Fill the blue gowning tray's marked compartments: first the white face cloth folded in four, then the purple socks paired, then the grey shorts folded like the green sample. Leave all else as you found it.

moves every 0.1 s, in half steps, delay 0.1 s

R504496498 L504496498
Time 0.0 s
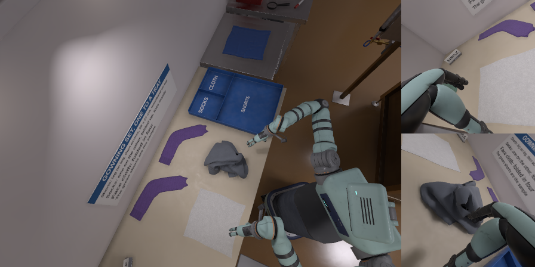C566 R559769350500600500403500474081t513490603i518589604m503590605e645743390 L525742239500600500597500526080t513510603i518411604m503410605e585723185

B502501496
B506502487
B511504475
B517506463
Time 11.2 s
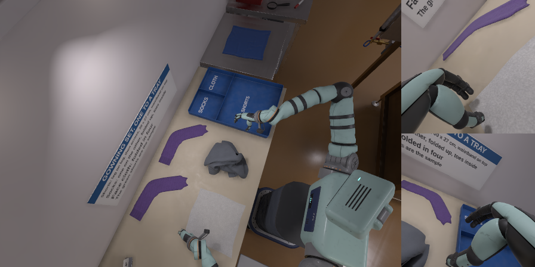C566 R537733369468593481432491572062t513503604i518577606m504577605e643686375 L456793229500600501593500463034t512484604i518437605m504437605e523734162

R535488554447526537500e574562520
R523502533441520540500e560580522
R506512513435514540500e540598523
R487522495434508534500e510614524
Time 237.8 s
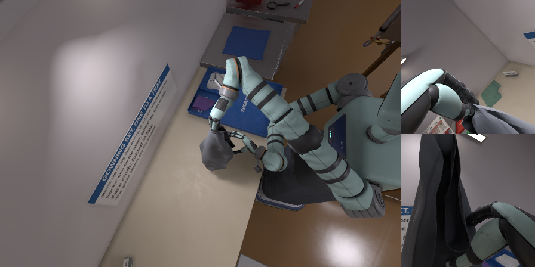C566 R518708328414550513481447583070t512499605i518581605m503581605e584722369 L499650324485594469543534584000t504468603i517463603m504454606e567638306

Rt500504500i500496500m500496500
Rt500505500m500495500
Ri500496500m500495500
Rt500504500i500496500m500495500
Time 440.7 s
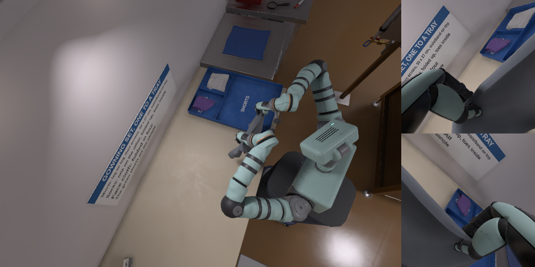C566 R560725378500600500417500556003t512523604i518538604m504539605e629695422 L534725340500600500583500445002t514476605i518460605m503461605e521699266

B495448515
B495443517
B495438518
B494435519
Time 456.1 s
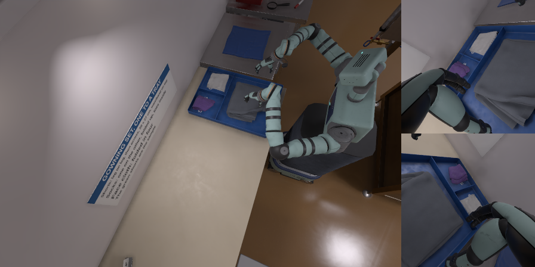C566 R582747460510600499401510512068t513499604i518580605m504579605e654719509 L559747404508600494580490440069t513502605i518420606m503421605e578726322

R556470486499492498500t500497500m500501500 L549472467499510498500t500503500m500498500
R558472487499490498500t500496500i500504500m500506500 L550474467501510497500t500504500i500496500m500494500
R558476487499490498500m500501500 L550474467501510497500t500502500i500498500m500498500
R558476487499490498500t500496499i500504499m500506500 L550474467499510498500t500503499i500497499m500495500e512490470
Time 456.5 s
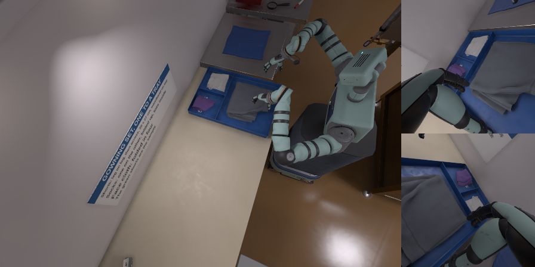C566 R595741458510600500401510505078t513494604i518585605m503583605e661714511 L570741397507600494575490434079t512507604i518414605m503416605e581721314

R560476486499490498500t500499500i500502500m500501500 L552476466499510498500t500501500i500499500m500498500
R558480487499490498500t500497499i500503499m500505500 L549478467499508498500t500503499i500498499m501496500
R554482487499490498500t500501500i500500501m500499500 L545482469499508498500t501500500i500499500m501500500
R544484490499492498500t500498499i500501500m500504500 L538486473499508498500t500502499i500497499m500497500
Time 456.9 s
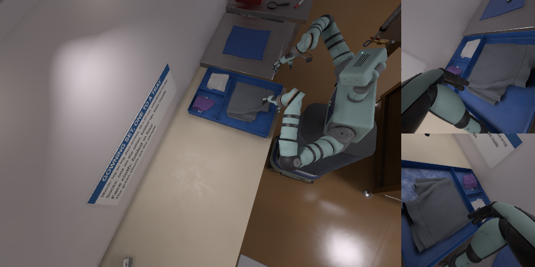C566 R607737455510600500400510497081t512492604i518587605m503587605e669711514 L580737389507600493570490429080t513509604i518413605m504412606e585718307

R534488492 L530488479499506498500
R522492496502498499500 L521492488
Lt500501500
L502496499
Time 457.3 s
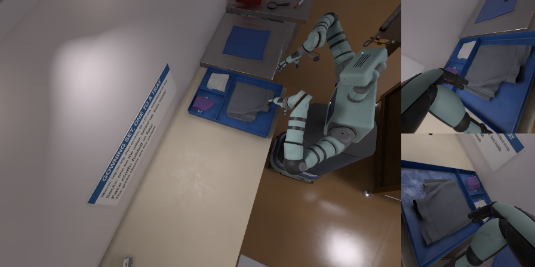C566 R612736454510600501401510495081t512490603i518589604m503590605e672710514 L585736386507599493568490428080t512511603i518411604m503410606e586716304

hold
hold
L504498498
hold
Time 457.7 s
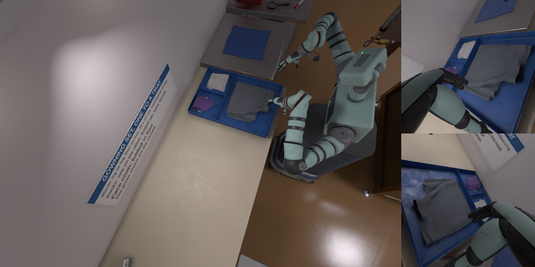C566 R612736454510599501401510495081t512490603i518589604m503590605e671710514 L584736386508599493568490428080t513511603i518411604m503410606e587716304

hold
hold
hold
hold
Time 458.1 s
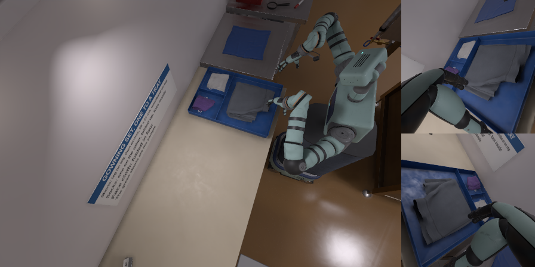C566 R612736454510599501401510495081t512490603i518589604m503590605e671710514 L584736386508599493568490428080t513511603i518411604m503410606e587716304

hold
hold
hold
hold
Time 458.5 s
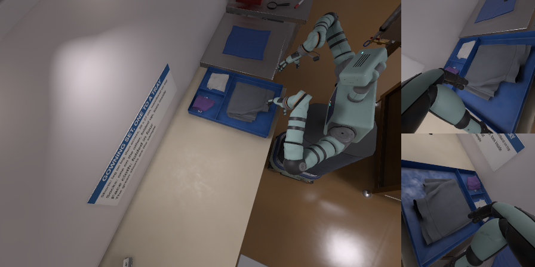C566 R612736454510599501401510495081t512490603i518589604m503590605e671710514 L584736386508599493568490428080t513511603i518411604m503410606e587716304

hold
hold
hold
hold
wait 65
done
